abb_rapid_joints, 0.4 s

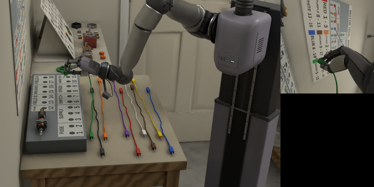R joints 121 3 -17 109 44 82 -31, 519 -426 1043, 27 -89 -37, 62 -13 78, 8, tips 13 29 105, 21 48 106, 5 49 105, -9 36 47. Torso joints 816. Base. Camera 1588 753 1700, -71 -56 -42, -64 77 5
MoveAbsJ [121.5,2.9,-16.9,109.3,43.5,81.8,-30.9], vmax, fine, tool0;
g_MoveTo 7.6;
Set_thumb [12.9,28.5,104.5];
Set_index [20.8,48.3,106.0];
Set_middle [4.5,49.1,105.1];
Set_ring [-8.5,36.0,47.0];
Set_torso [815.5];
Set_base [0.0,0.0,0.0];

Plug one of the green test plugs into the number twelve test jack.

MoveAbsJ [121.3,-5.4,-27.1,108.9,18.5,66.7,-45.9], vmax, fine, tool0;
g_MoveTo 0.0;
Set_thumb [16.2,49.8,96.4];
Set_index [17.8,36.3,101.0];
Set_middle [4.5,39.8,101.3];
Set_ring [-8.5,36.1,46.9];
Set_base [-0.1,0.1,0.0];
